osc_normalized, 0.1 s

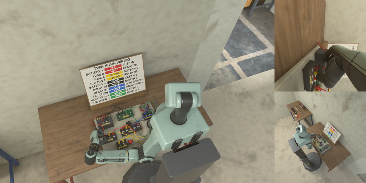R 364 279 64, 25 -76 -60, 96 28 4, 0, tips 21 44 129, 25 66 133, 8 54 77, -14 51 68. Base. Camera -294 327 1574, 51 -22 -83, -35 -93 3

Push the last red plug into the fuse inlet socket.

[-0.003, -0.002, -0.002, -0.013, -0.013, 0.000, 1.00, -0.004, -0.022, 0.019, -0.003, 0.019, 0.020, 0.000, 0.000, 0.000, 0.000, 0.007, -0.007, 0.000, 0.000, 0.000]
